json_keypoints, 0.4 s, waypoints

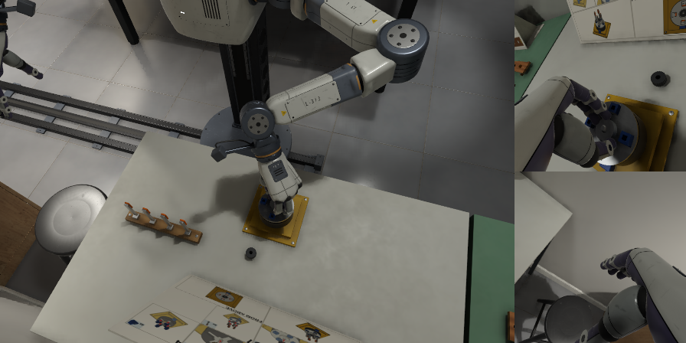R 540 -254 291, 0 0 -100, 100 0 0, 96, tips 15 -12 123, 21 106 124, 4 106 125, -13 107 122, -28 104 102. L 539 336 79, 4 -1 -100, -67 -74 -2, 24, tips 15 -24 124, 24 -62 126, 6 -64 125, -10 -43 56, -22 -42 51. Camera 850 448 834, -44 -21 -87, -32 94 -7
{"right": {"points": [540.1, -253.6, 410.6, 482.0, -253.6, 290.6, 598.0, -253.5, 290.6], "thumb": [14.9, -12.0, 123.1], "index": [21.1, 105.6, 124.2], "middle": [3.9, 106.3, 125.3], "ring": [-12.5, 106.7, 121.6], "little": [-28.1, 104.4, 102.2]}, "left": {"points": [534.3, 337.6, 198.7, 524.0, 320.0, 78.3, 553.8, 352.9, 79.2], "thumb": [14.8, -24.0, 124.2], "index": [23.8, -62.3, 126.1], "middle": [5.7, -64.4, 125.0], "ring": [-10.0, -43.0, 55.6], "little": [-21.8, -41.6, 50.7]}}

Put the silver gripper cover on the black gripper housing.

{"right": {"points": [540.6, -253.3, 410.5, 482.5, -253.3, 290.5, 598.5, -253.2, 290.4]}, "left": {"points": [557.7, 332.1, 214.0, 540.5, 305.6, 93.6, 582.2, 357.1, 94.6], "thumb": [14.8, -18.0, 124.3], "index": [23.6, -79.4, 125.1], "middle": [6.2, -77.0, 125.0], "ring": [-9.9, -40.6, 61.7], "little": [-21.3, -40.0, 55.3]}}
